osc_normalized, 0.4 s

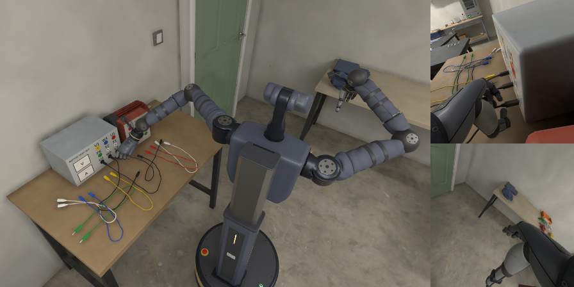R 505 -186 397, 0 0 -100, 100 0 0, 96, tips 15 -12 123, 21 106 124, 4 106 125, -13 107 122, -28 104 102. L -102 737 35, -2 36 -93, 100 8 1, 8, tips 18 -31 107, 18 -63 108, 6 -43 74, -10 -40 63, -22 -39 57. Base. Camera -773 -149 1107, 66 32 -68, 49 -87 7

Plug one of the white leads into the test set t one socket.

[0.000, 0.000, 0.000, 0.000, 0.000, 0.000, -1.00, 0.000, 0.000, 0.000, 0.000, 0.000, 0.000, 0.000, 0.000, 0.000, 0.000, 0.000, 0.000, 0.000, 0.000, 0.000, 0.040, -0.142, 0.144, -0.015, 0.007, -0.028, 0.87, 0.000, 0.000, 0.000, 0.000, 0.000, 0.000, 0.000, 0.000, 0.000, 0.000, -0.001, 0.017, -0.001, 0.003, 0.009, 0.000, 0.000, 0.000]
